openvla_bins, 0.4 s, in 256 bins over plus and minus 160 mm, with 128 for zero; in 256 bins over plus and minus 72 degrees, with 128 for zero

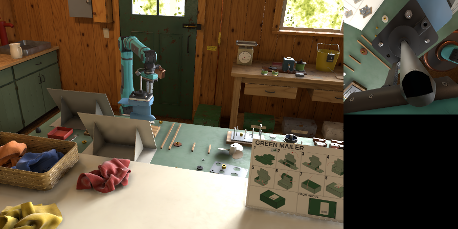R -146 -154 1982, -2 91 41, -74 -29 61, 17. Base. Camera 967, 2 -91 -41

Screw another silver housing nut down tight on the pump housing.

127 128 129 128 88 110 39 128 128 128
